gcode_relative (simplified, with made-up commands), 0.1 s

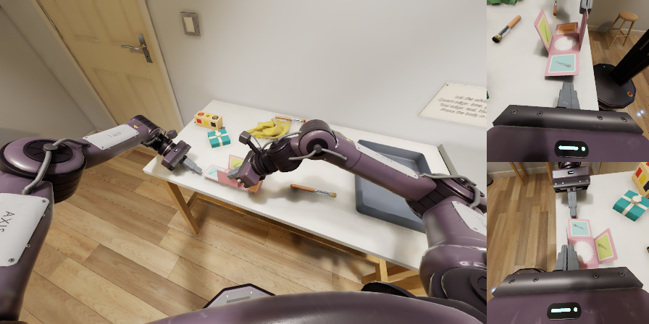R 479 -31 99, 36 61 -71, 86 -51 0, 1. L 580 93 20, -41 -71 -57, -86 51 0, 0. Base. Head -9 48. Camera 134 -13 545, 66 -11 -75, -16 -99 0

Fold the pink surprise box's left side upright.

T1 G91 G1 X0.4 Y-0.1 Z2.4 A0.0 B0.0 C0.0 S1.3
T2 G91 G1 X-3.3 Y-4.8 Z-0.1 A0.0 B0.0 C0.0 S1.7
